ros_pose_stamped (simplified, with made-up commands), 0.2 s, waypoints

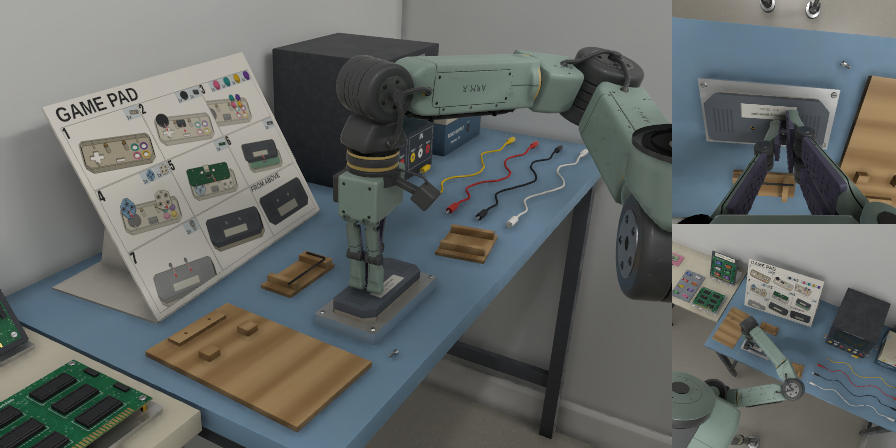R 579 14 53, 0 0 -100, -11 99 0, 5. Base. Camera 152 703 487, 52 -75 -41, -82 -57 0
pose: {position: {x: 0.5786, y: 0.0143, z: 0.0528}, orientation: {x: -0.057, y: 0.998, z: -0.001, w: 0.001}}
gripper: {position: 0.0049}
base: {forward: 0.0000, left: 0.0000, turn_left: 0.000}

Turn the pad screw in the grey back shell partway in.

pose: {position: {x: 0.5792, y: 0.0176, z: 0.0528}, orientation: {x: 0.212, y: 0.977, z: 0.001, w: 0.000}}
gripper: {position: 0.0000}
base: {forward: 0.0000, left: 0.0001, turn_left: 0.000}
